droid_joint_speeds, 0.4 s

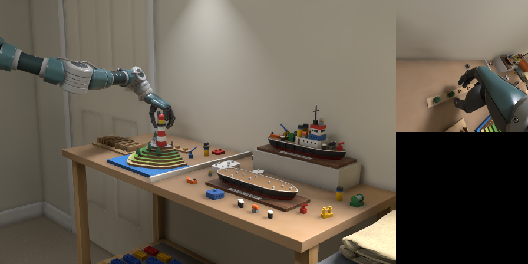R joints 62 46 -61 56 35 -71 73, 678 -466 888, 2 1 -100, 51 -86 0, 35, tips 15 22 124, 24 72 125, 7 72 126, -10 40 66, -21 40 59. Torso joints 722. Base. Camera -860 -1632 1279, 82 53 -21, 54 -84 0

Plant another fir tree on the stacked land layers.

[0.02, -0.02, -0.09, -0.05, 0.03, 0.06, 0.03, 0.70, 0.001, 0.011, 0.000, 0.000, -0.012, 0.000, 0.000, -0.016, 0.001, 0.000, 0.000, 0.000, 0.000, 0.000, 0.000, 0.001, 0.000, 0.000, 0.000]
